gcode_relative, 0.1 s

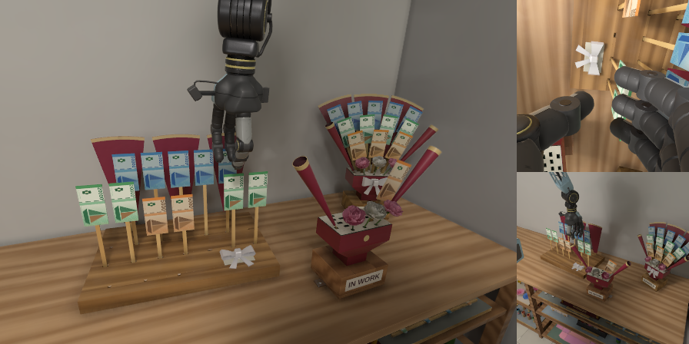R 742 -20 316, 13 1 -99, 98 -13 12, 18, tips 0 -21 175, 30 20 178, 0 20 178, -30 20 178. Base. Camera 188 232 490, 82 -47 -33, -49 -87 3

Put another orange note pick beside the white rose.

G91 G1 X11.2 Y19.0 Z-7.6 A-0.1 B0.3 C-0.7 S18.3
